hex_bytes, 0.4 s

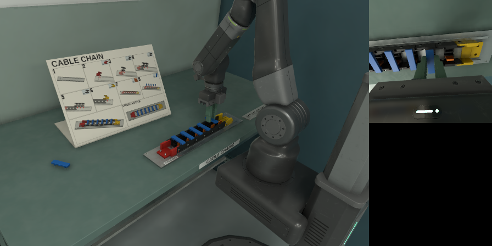R 144 537 941, 4 100 -3, 69 -1 72, 15. Base. Camera 593, 4 52 86, 100 -8 0

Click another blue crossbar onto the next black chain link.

806805817800800800FFF800800800
